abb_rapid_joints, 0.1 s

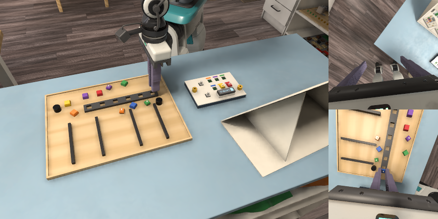R joints 111 31 114 120 91 51 -12, 108 -562 51, 0 -1 -100, -71 70 0, 14. L joints 99 12 -87 88 99 -95 77, 441 -1 234, 0 0 -100, 0 -100 0, 128. Torso joints 389. Base. Camera 342 -1037 552, -25 60 -76, 91 41 3
T_ROB_R: MoveAbsJ [110.7,30.6,113.8,119.9,90.8,51.2,-12.3], vmax, fine, tool0;
T_ROB_R: g_MoveTo 14.5;
T_ROB_L: MoveAbsJ [99.0,11.9,-86.8,88.1,98.6,-95.3,76.9], vmax, fine, tool0;
T_ROB_L: g_MoveTo 128.0;
Set_torso [388.6];
Set_base [0.0,0.0,0.0];

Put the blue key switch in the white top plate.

T_ROB_R: MoveAbsJ [112.7,23.0,112.8,123.1,88.0,52.2,-6.2], vmax, fine, tool0;
T_ROB_R: g_MoveTo 7.2;
T_ROB_L: MoveAbsJ [98.9,12.0,-86.8,88.1,98.6,-95.2,76.8], vmax, fine, tool0;
Set_base [0.1,-0.1,0.0];
